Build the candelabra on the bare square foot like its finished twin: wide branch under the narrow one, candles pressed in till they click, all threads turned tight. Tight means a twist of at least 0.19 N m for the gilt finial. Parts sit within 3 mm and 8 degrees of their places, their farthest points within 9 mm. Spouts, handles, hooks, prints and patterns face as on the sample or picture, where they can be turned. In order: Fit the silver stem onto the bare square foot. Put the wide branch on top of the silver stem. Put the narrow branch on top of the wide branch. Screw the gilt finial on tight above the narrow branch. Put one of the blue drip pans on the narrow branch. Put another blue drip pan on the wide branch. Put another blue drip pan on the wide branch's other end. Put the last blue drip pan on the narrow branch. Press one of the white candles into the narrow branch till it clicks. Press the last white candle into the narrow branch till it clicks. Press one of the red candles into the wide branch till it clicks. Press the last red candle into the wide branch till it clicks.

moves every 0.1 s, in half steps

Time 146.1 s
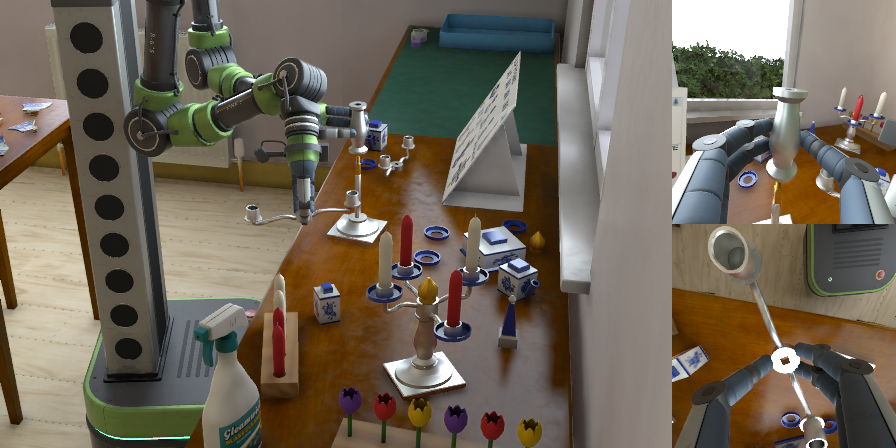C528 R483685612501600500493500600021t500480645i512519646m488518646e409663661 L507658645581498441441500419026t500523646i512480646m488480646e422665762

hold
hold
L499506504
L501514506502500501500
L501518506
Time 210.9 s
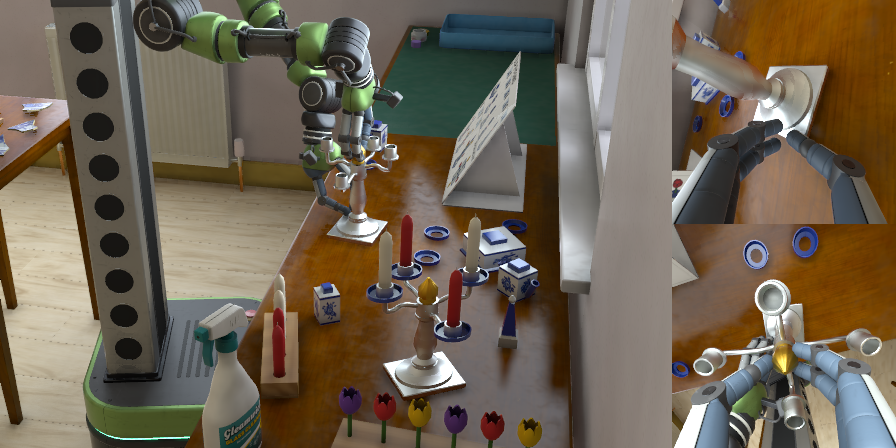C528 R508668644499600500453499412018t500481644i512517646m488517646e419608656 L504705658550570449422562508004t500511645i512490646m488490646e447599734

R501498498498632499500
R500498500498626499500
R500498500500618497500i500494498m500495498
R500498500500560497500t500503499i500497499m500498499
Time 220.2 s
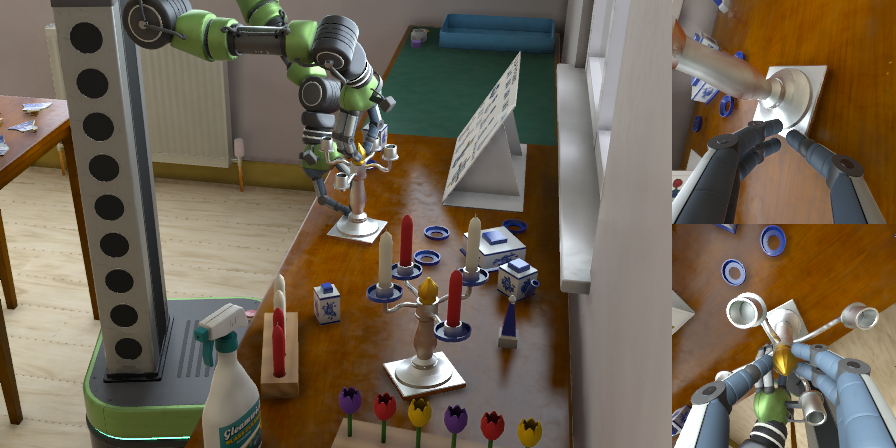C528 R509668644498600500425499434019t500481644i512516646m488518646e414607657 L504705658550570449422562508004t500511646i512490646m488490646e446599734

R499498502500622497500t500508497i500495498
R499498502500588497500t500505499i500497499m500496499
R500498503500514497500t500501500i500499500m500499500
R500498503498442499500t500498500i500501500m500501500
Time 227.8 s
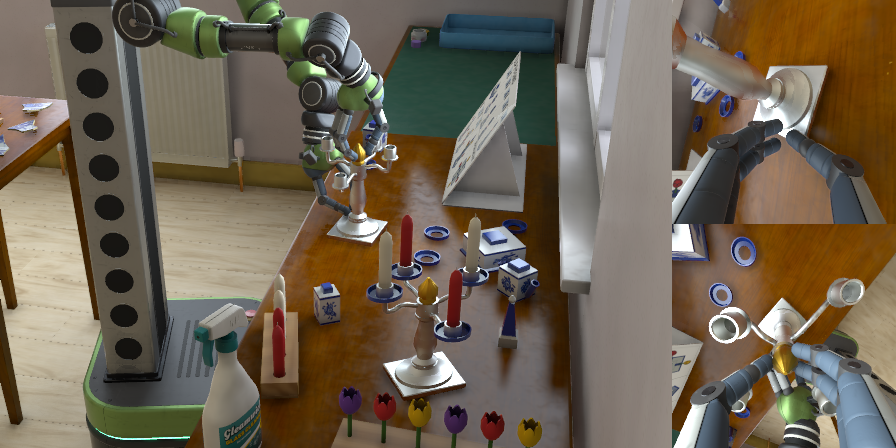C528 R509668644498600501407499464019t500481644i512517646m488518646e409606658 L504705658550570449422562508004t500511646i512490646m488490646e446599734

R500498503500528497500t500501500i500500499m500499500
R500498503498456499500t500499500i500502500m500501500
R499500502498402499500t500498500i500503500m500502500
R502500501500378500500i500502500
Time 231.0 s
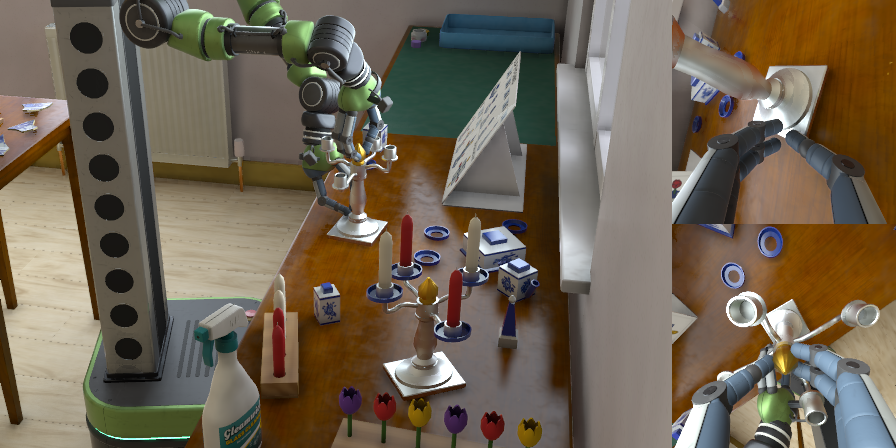C528 R509668644500600501427501431016t500482644i512516646m488516646e414607658 L504705658550570449422562508003t500510645i512490646m488490646e447599734

R500498500500538500500
R500496500500540500500
R500496500501540498500 Lt500514505
R500496500500540497500
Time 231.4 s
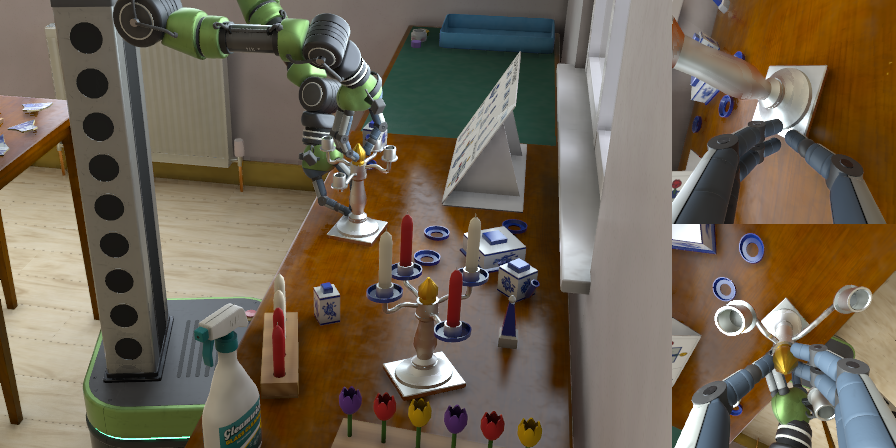C528 R509668644500600501413500450016t500482644i512516645m488516646e411606658 L504705658550570449422562508003t500510645i512490646m488490646e447599733

R499496502500542497500
R499496502498536499500 Lt500515505
hold
R500496500501510498500
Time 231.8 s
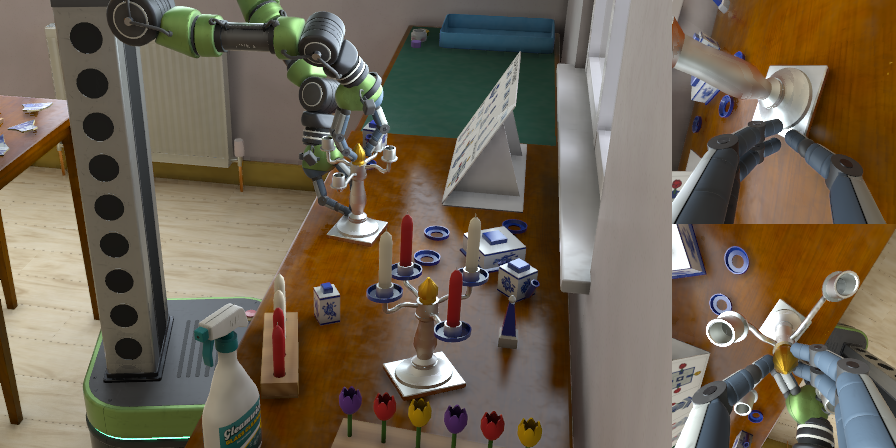C528 R509668644500600500405500469016t500482644i512515645m488516646e408606658 L504705658550570449422562508003t500510645i512490646m488490646e447599734

Lt500516505
hold
hold
hold
R499498502500498500500t500525487i500482492m500480491 L497508500
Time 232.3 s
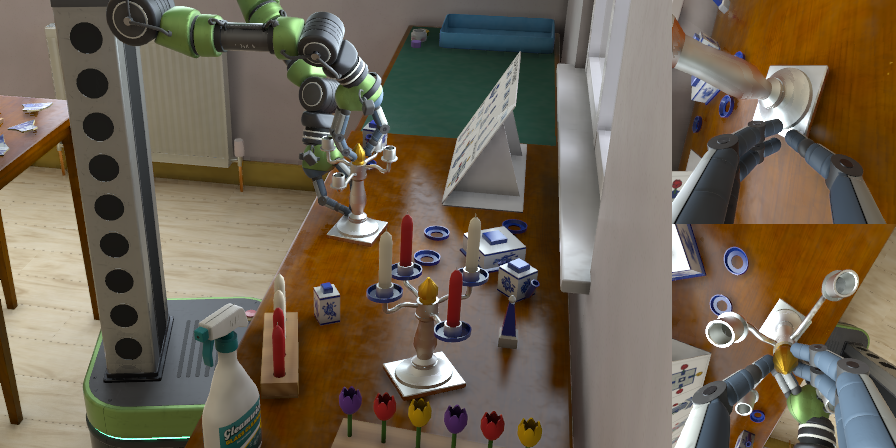C528 R509668644501600500405501469016t500482644i512515645m488516646e408606658 L504705658550570449422562508003t500510645i512490646m488490646e447599734

R499498502501494498500t500510496i500493497m500492497 L494504501t500521504i500496500m500496500
R500498500501494498500t500499500i500501500m500501500 L491496505t500531502i500488500m500488500
R500496500t500498500i500502500m500502500 L484484510t500543499i500480500m500480500
R499478502t500497500i500502500m500502500 L471466523t500549496i500476500m500476500
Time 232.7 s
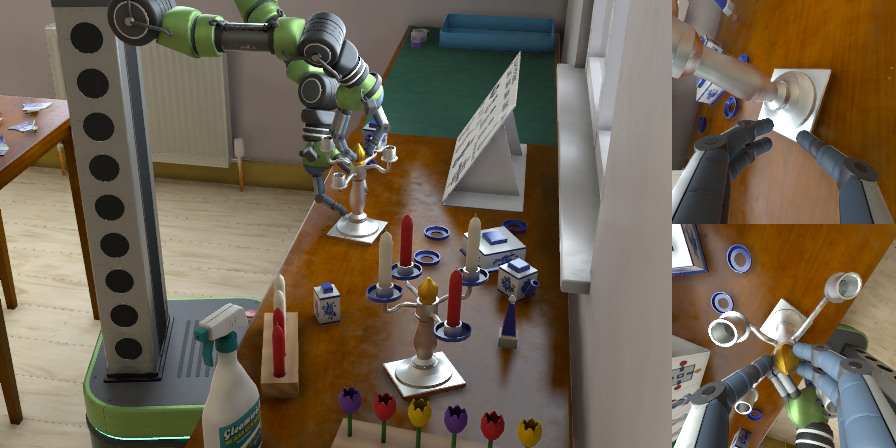C528 R509668644501600501406501466021t500481644i512519646m488520646e408606658 L504702658551569449422562507034t500528646i512477647m488477647e445601736

R502454501t500499500i500499500m500499500 L461448535502498504500
R519428503498498499500t500496500i500504500m500503500 L463426542497482513500t500512498
R540418505t500486501i500514500m500513500 L469416547495462525500t500489501
R577430507499494502500t500483501i500518500m500518500 L469422560496450536500t500482502i500498500m500498500
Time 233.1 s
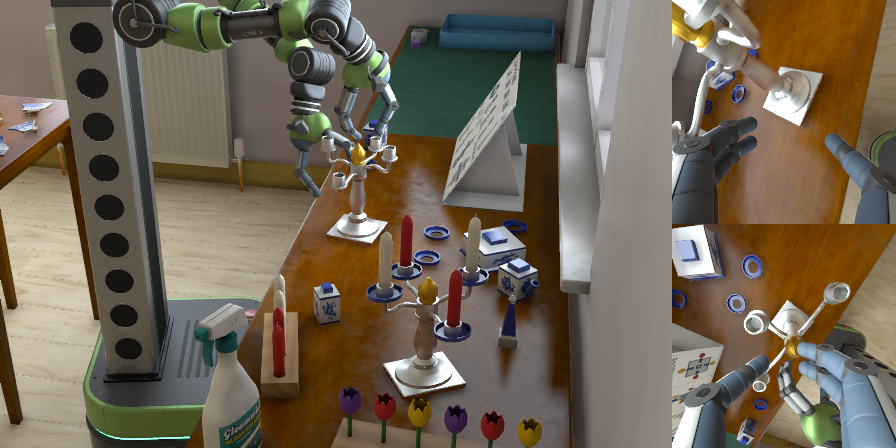C528 R514656644502600500406502465037t500472645i512526646m488526647e411606657 L497690666550574455416554496070t500550644i512463646m488463646e433606749

R606450507500494503500t500486501i500515500 L472430571499444541500t500486502
R624472507502492501500 L481430583501442543500t500492501
R630486509500494500500 L492426587502440541500
R630494509500494500500 L508420587502440538500
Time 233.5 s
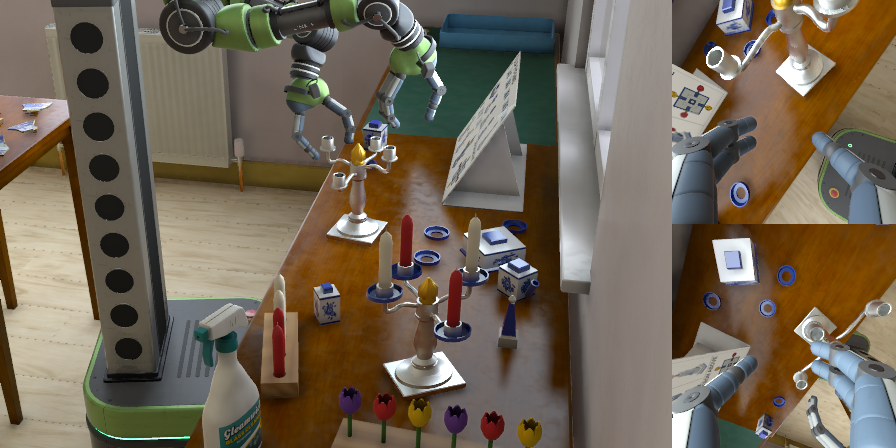C528 R536651645500600501408501461058t500462645i512537646m488537646e432608652 L495678680542587472412531465060t500540646i512462646m488462647e425608759

R629496511498494499500t500499500 L521416588503440537500
R629498511500494500500 L532414587503442537500
R627498510501494498500 L539416584505442538500
R620498509 L544416578506444539500
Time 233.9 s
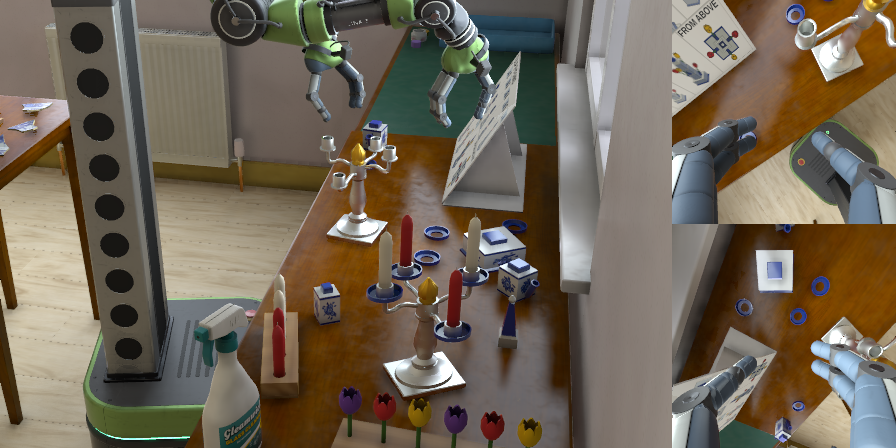C528 R560651647500600501410500457059t500461645i512537646m488538646e456603650 L500663696527595487425513435060t500539646i512462646m488462647e424608761

R609498507500496497500 L547416575508446538500
R586498506 L545420568509452536500
R561496504498498499500 L540428562510460535500
R533496504 L531442547510470529500
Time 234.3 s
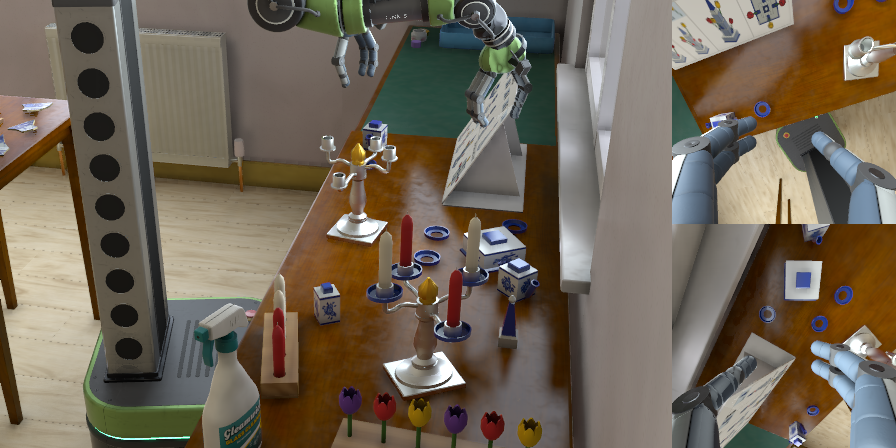C528 R575651647500600500410500456059t500461645i512537646m488538646e472596649 L508650708507600497445502417060t500539646i512462646m488462647e433607758

L522458534508478522500
L512476520
hold
hold
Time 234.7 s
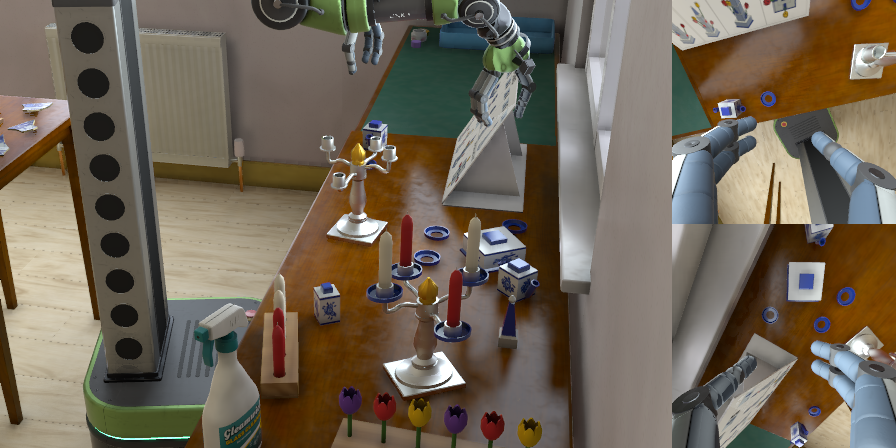C528 R576651648500600500410500456059t500461645i512537646m488538646e473595649 L510646711500600500451500413060t500539646i512462646m488462647e439606756

L499500502500500500500
hold
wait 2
L497500500
R496498502
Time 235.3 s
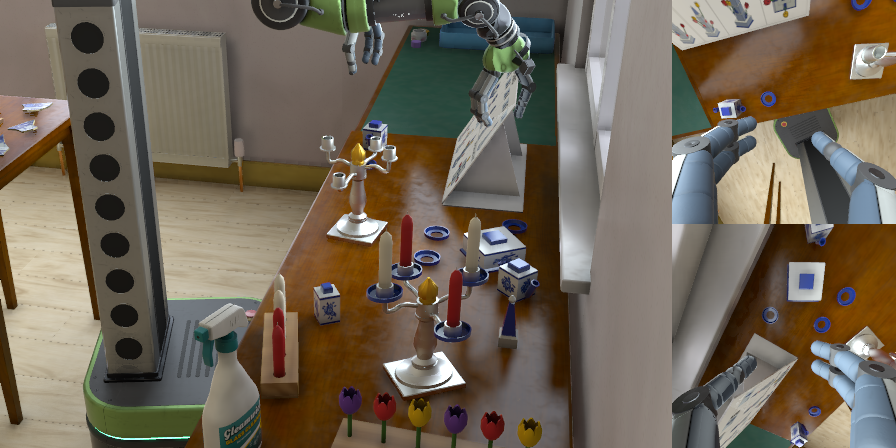C528 R576651648500600500410500456059t500461645i512537646m488538646e473595649 L511646711500600500451500413060t500539646i512462646m488462647e439606756

hold
L498500499
hold
hold
hold
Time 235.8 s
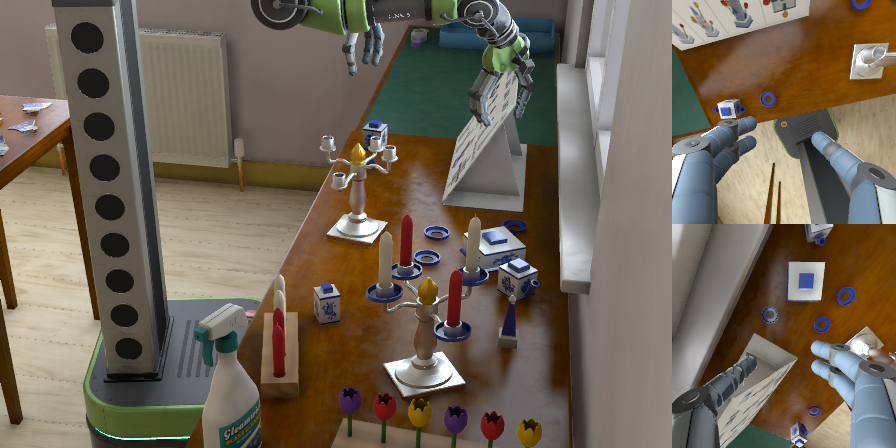C528 R576651648500600500410500456059t500461645i512537646m488538646e473596649 L511646711500600500451500413060t500539646i512462646m488462647e439606756

R497500500 L497500500
R497508500e503510500 L496508502e503510500
R497520500e503522500 L496522502e503524500
R499536502e503538500 L499536502e503538500
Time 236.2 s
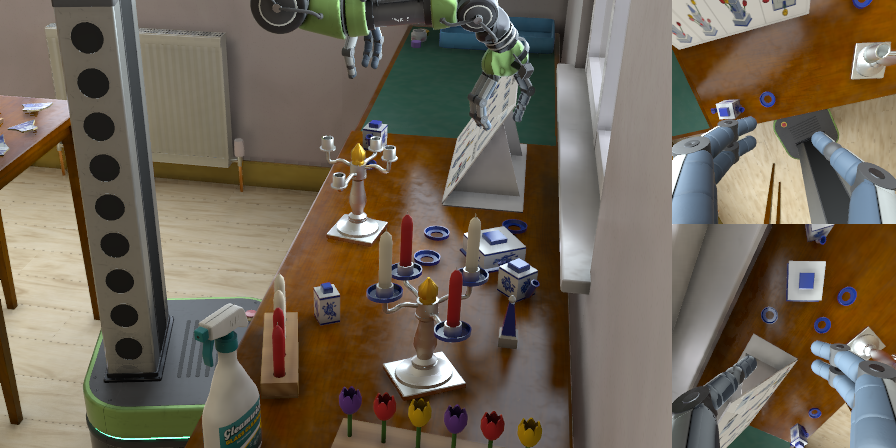C528 R575654648500600500410500456059t500461645i512537646m488538646e473597649 L510649711500600500451500413060t500539646i512462646m488462647e439607756

R499546502e503544500 L499548502e503546500
R499558502e503548500 L499558502e503550500
R499558502e503548500 L499560502e500550500
R497554500e503548500 L499554502e503550500
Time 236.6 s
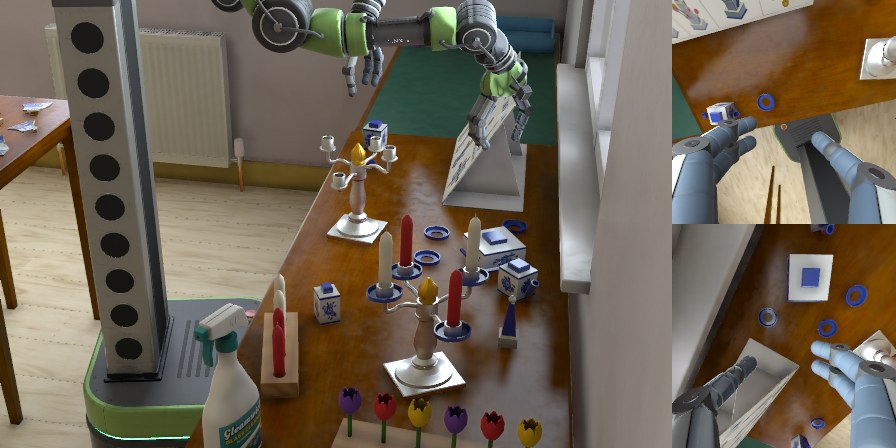C528 R576664648500600500410500456059t500461645i512537646m488538646e473606649 L511659711500600500451500413060t500539646i512462646m488462647e439616756

R497548500e503548500 L497548500e503550500
R497546500e503548500 L497548500e503550500
R497548503e503548500 L497550500e503550500
R499548502e503548500 L499550502e503550500
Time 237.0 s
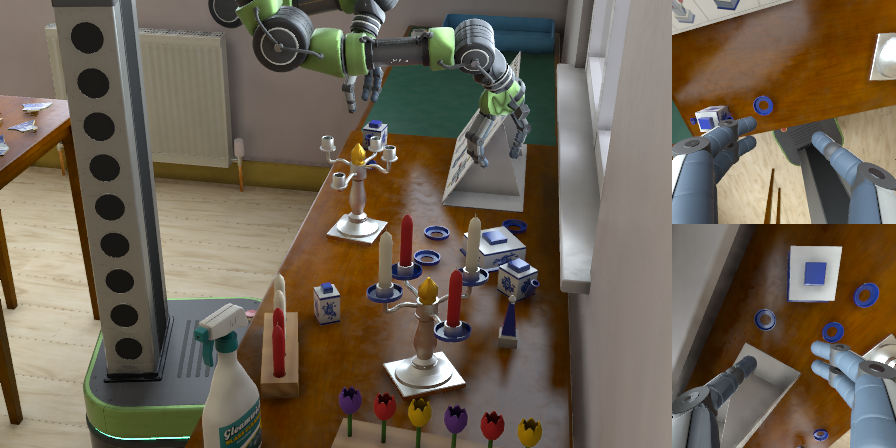C528 R576673648500600500410500456059t500461645i512537646m488538646e473615649 L510668711500600500451500413060t500539646i512462646m488462647e439625756

R499550502e503548500 L499550502e503550500
R499548502e503548500 L499548502e503550500
R497548500e503548500 L497548500e503550500
R497546500e503548500 L497546500e503550500
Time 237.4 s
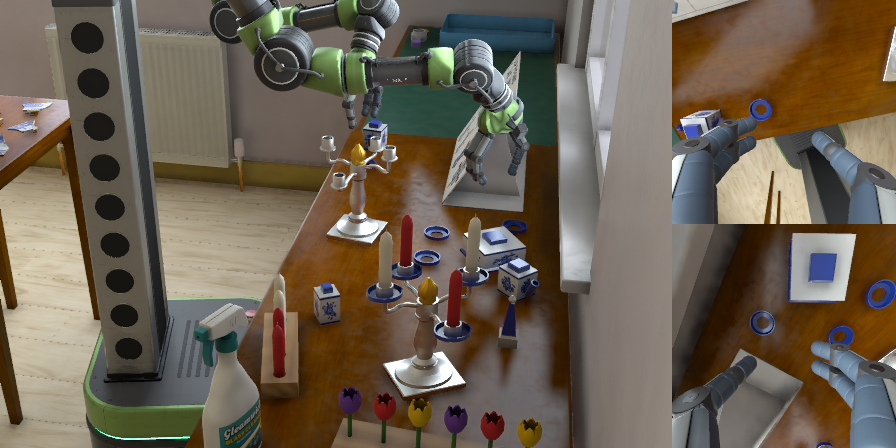C528 R576682648500600500410500456059t500461645i512537646m488538646e473624649 L510677711500600500451500413060t500539646i512462646m488462647e439634756

R497546500e503548500 L497546500e503550500
R499546502e503548500 L499548502e503550500
R499548502e503548500 L499550502e503550500
R499546502e503548500 L499548502e503550500
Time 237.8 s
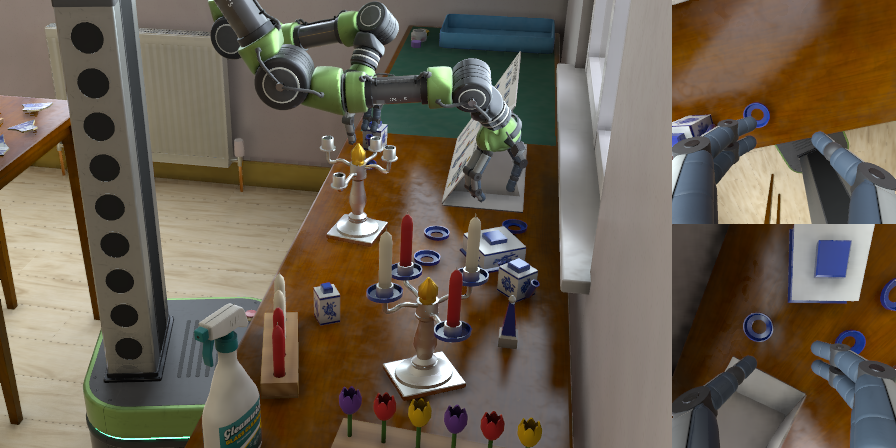C528 R576691648500600500410500456059t500461645i512537646m488538646e473633649 L510686711500600500451500413060t500539646i512462646m488462647e439643756

R499540502e503548500 L499540502e504550498
R497526500e503542500 L497528500e504542498
R497512500
hold
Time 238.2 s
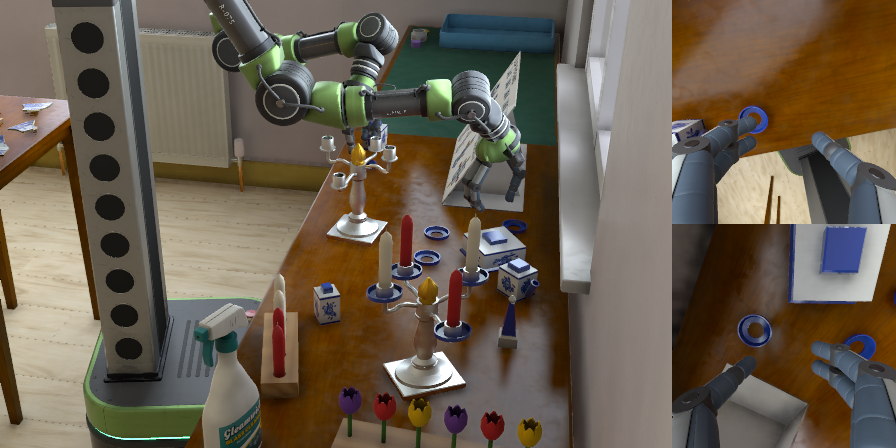C528 R576696648500600500410500456059t500461645i512537646m488538646e473641649 L510691711500600500451500413060t500539646i512462646m488462647e439651756

hold
hold
hold
R514506502 L501510511500492500500
R531514500500502500500 L504518524500484500500
